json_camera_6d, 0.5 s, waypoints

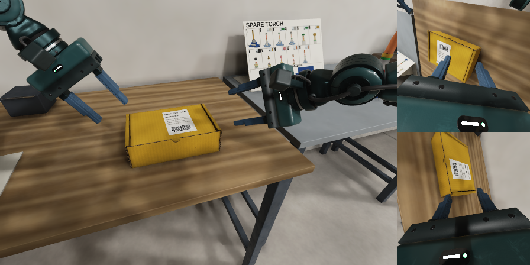R 88 -58 435, -70 10 71, -18 -98 -3, 60. L -187 -52 402, 48 62 62, -83 55 8, 60. Base. Head 2 36. Camera 370, 0 -81 -59
{"right": {"position": [0.088, -0.058, 0.435], "rotation": [-0.696, 0.150, -0.702, -0.177, -0.984, -0.035], "gripper": 0.060}, "left": {"position": [-0.187, -0.052, 0.402], "rotation": [0.290, 0.552, -0.782, -0.829, 0.553, 0.084], "gripper": 0.060}, "base": [0.000, 0.000, 0.000], "head": [0.036, 0.629]}

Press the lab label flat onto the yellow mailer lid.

{"done": true}
